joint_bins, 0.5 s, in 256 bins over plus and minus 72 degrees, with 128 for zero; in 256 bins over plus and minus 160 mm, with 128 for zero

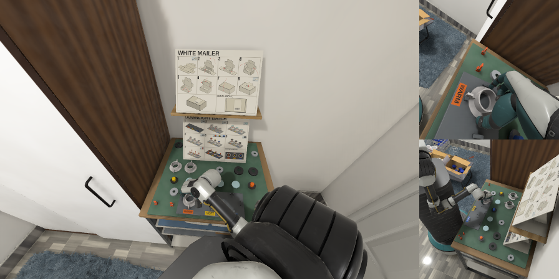R joints -11 10 115 27 -71 -27, 368 -216 43, 0 0 -100, 86 51 0, 46, tips 16 5 124, 15 90 126, 6 43 69, -10 40 59, -22 39 54. Torso joints 444. Base. Head -43 42. Camera 51 -61 754, 54 -50 -67, -68 -73 0

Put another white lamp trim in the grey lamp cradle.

132 129 132 128 122 133 122 128 128 128 128 127 128 128 129 131 128 127 130 129 128 130 128 128 128 128 128 128
